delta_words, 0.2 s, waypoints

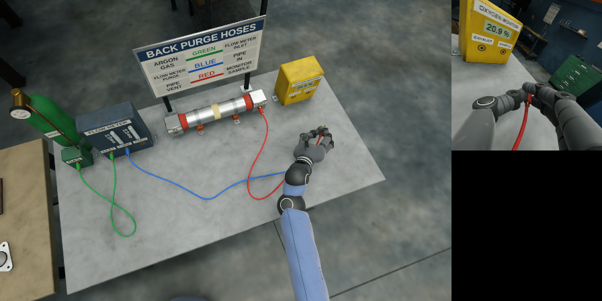R 360 911 453, 51 34 79, 83 -43 -35, 0, tips 0 -8 174, 15 1 174, -15 17 179. Base. Camera 992, -1 92 38, 100 1 0

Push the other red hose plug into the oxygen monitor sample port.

R left 22 up 31 away 34 ccw 18t500524486i500486492m500470486 B500501500
